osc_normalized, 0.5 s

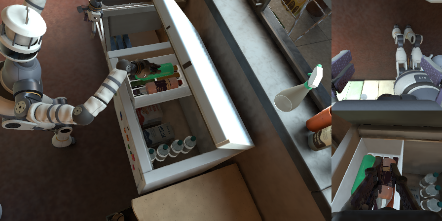R 688 -167 992, 80 16 -57, 15 -99 -7, 14. L 408 220 944, -33 0 -94, 0 -100 0, 120. Camera 375 -774 1940, 27 35 -90, 93 -32 15

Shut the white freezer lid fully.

[-0.023, -0.210, 0.517, 0.078, -0.538, 0.030, 1.00, 0.000, 0.000, 0.000, 0.000, 0.000, 0.000, -1.00]
